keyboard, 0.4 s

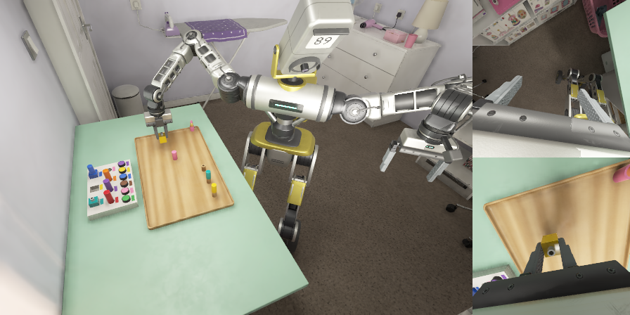R -320 709 927, -1 100 0, 94 1 34, 29. L 488 484 495, 0 100 0, -95 0 30, 110. Base. Camera 781, 2 67 74, 100 -3 0

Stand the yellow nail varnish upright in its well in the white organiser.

R> a39 r49 s57 q1 x29
